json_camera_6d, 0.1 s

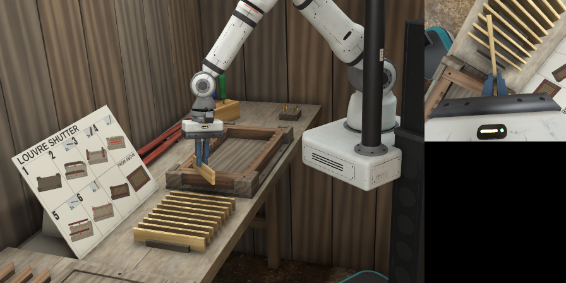R -30 59 1648, -2 98 20, -95 4 -29, 7. Base. Camera 769, -7 -93 -36
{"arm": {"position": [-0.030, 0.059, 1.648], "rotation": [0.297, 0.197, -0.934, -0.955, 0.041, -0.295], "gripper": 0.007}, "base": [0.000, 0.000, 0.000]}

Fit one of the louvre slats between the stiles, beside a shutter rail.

{"arm": {"position": [-0.028, 0.055, 1.651], "rotation": [0.132, 0.172, -0.976, -0.990, -0.015, -0.137], "gripper": 0.000}, "base": [0.000, 0.000, -0.001]}
